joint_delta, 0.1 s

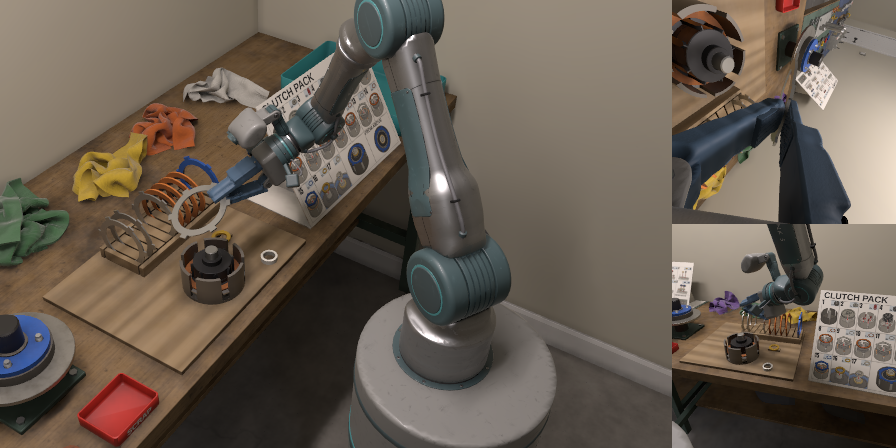R joints 14 29 121 75 70 -60, 519 107 217, 19 89 -42, 4 42 91, 2. Torso joints 167. Base. Camera -407 745 1108, 52 -55 -65, -69 -72 5

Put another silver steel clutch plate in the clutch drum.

R535573535551551402498 B500500500
